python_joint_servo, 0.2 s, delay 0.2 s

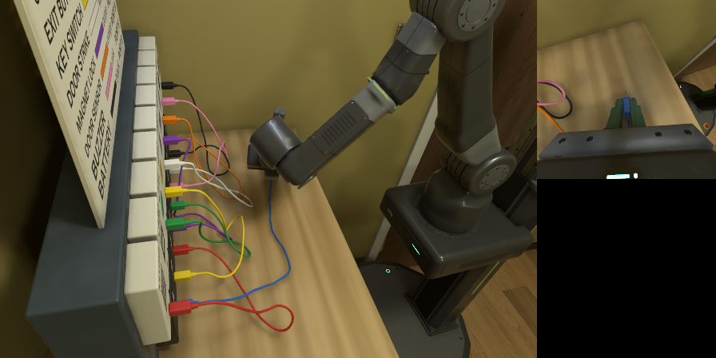R joints -1 40 96 -37 64 132, 497 -167 31, -20 -55 -81, -94 33 2, 13. Torso joints 475. Camera 746 486 643, -26 -69 -68, -96 29 7
arm.servo_j([-0.015, 0.693, 1.674, -0.646, 1.123, 2.310])
arm.gripper.move(0.013)
torso.move(0.475)

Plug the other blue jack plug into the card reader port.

arm.servo_j([-0.027, 0.559, 1.557, -0.596, 1.324, 2.151])
arm.gripper.move(0.000)
